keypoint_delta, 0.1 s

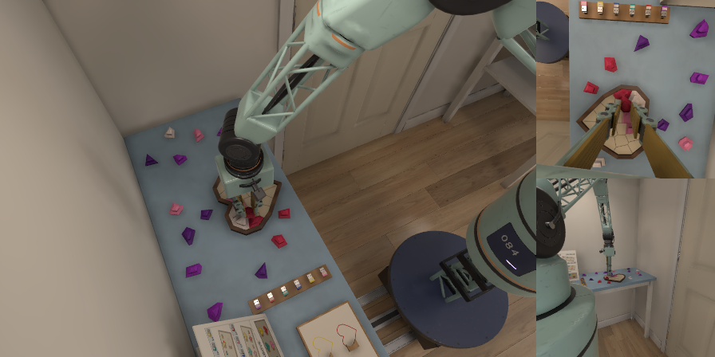R -51 914 431, 0 100 0, -94 0 -35, 24. Base. Camera 986, 1 87 50, 100 -1 0

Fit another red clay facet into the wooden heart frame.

R505501510490500511510500493 B500500500
